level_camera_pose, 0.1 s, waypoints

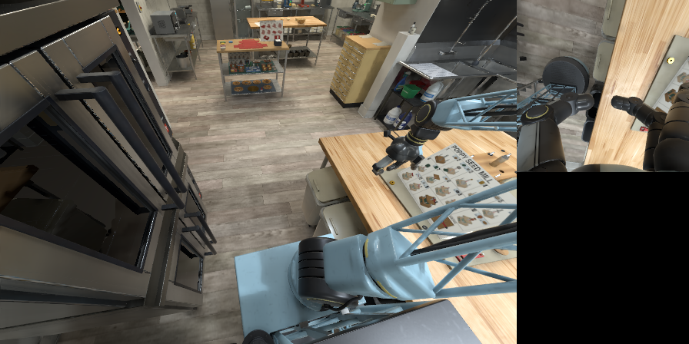R 545 573 478, -1 100 4, 95 0 31, 26, tips 0 -26 158, 30 125 157, 0 23 160, -30 124 157. Base. Camera 1791, 0 77 64, 100 0 0
R636643370499600504595500531026t500500500i500500500m500500500r500500500 B500500500

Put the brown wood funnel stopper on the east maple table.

R650647356500600506599499514026t500501500
